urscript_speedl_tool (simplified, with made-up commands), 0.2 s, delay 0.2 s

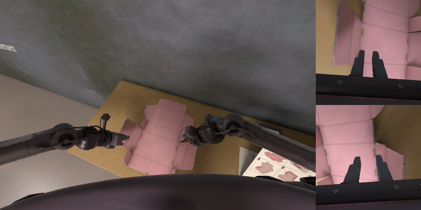R 153 650 241, -25 94 25, 89 33 -32, 29. L -164 635 239, 43 84 33, 89 -33 -32, 15. Base. Camera 803, 0 82 57, 100 0 0

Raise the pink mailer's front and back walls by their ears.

right: speedl(in_tool([0.075, 0.018, 0.064, -0.07, -0.67, 0.02]), a=5)
right: rq_move(176)
left: speedl(in_tool([-0.138, -0.029, -0.028, -0.03, 0.67, -0.01]), a=5)
left: rq_move(188)
set_base([0.000, 0.000, 0.00])
